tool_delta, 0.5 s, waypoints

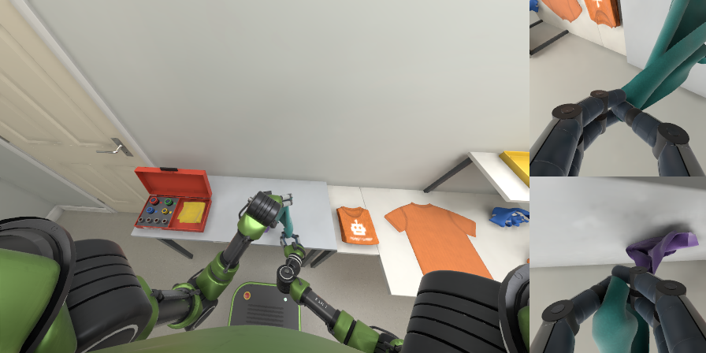R 107 866 284, -18 50 85, -98 0 -21, 0, tips 0 -6 145, 12 3 146, -12 2 147. L 89 615 341, 65 59 48, -75 60 28, 0, tips 0 2 145, 12 0 146, -12 -2 147. Base. Camera 951, 0 81 59, 100 0 0

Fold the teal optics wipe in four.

R500500500t500521488i500483491m500481490 L500500500500500501500t500480489i500515492m500518491 B500500500
